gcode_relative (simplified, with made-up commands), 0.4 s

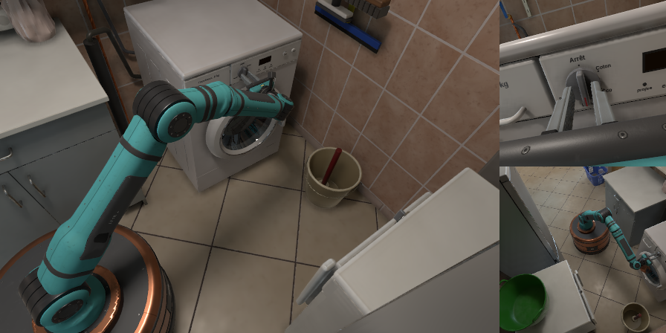R 121 983 762, -90 44 0, 44 90 0, 24. Camera 595 36 1554, -24 55 -80, 88 48 6

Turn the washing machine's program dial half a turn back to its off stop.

G91 G1 X-2.1 Y1.0 Z-0.7
